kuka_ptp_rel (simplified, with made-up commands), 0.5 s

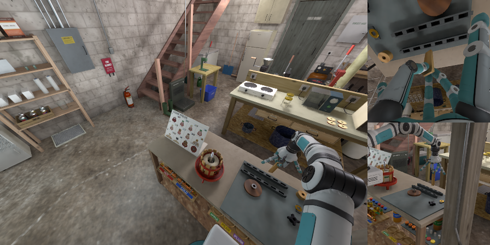R joints -3 63 53 0 64 -20, 775 41 192, 0 0 -100, 92 39 0, 8, tips 0 -12 147, 109 -35 133, 7 10 146, -6 9 147, -108 -35 134. Torso joints 799. Base. Camera 9 242 954, 57 49 -66, 65 -76 0

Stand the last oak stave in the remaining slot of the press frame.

PTP_REL {A1 -6.70, A2 -16.61, A3 19.39, A4 0.36, A5 -2.79, A6 -5.29}
GRIP(0.0)
SET_index({index_x -4.8, index_y 1.9, index_z 4.2})
SET_little({little_x 3.3, little_y 1.6, little_z 2.7})
